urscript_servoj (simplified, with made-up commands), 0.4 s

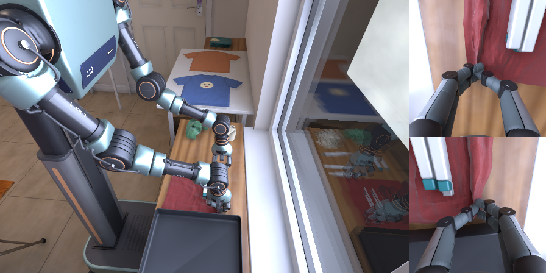R joints 17 -11 53 -3 -65 5, 499 -104 23, 8 14 -99, 100 -3 8, 0, tips 0 -7 146, 12 3 147, -12 4 147. L joints 19 -11 50 -3 -64 3, 505 98 23, 8 -14 -99, -100 2 -8, 0, tips 0 3 145, 12 3 144, -12 -3 148. Torso joints 851. Base. Camera 472 -617 846, -5 75 -66, 100 8 1
right: servoj([0.3031, -0.1880, 0.9175, -0.0439, -1.1362, 0.0862])
right: rq_move(255)
right: set_thumb([0.000, -0.007, 0.146])
right: set_index([0.012, 0.003, 0.147])
right: set_middle([-0.012, 0.004, 0.147])
left: servoj([0.3312, -0.1949, 0.8753, -0.0494, -1.1196, 0.0517])
left: rq_move(255)
left: set_thumb([0.000, 0.003, 0.145])
left: set_index([0.012, 0.003, 0.144])
left: set_middle([-0.012, -0.003, 0.148])
set_torso([0.851])
set_base([0.000, 0.000, 0.0000])

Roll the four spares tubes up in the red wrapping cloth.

right: servoj([0.2789, -0.1826, 0.9616, -0.0193, -1.1393, 0.0693])
right: set_thumb([0.000, 0.005, 0.140])
right: set_index([0.012, -0.007, 0.142])
right: set_middle([-0.012, -0.005, 0.143])
left: servoj([0.3007, -0.1873, 0.9297, -0.0161, -1.1275, 0.0288])
left: set_thumb([0.000, -0.006, 0.141])
left: set_index([0.012, 0.005, 0.143])
left: set_middle([-0.012, 0.007, 0.143])
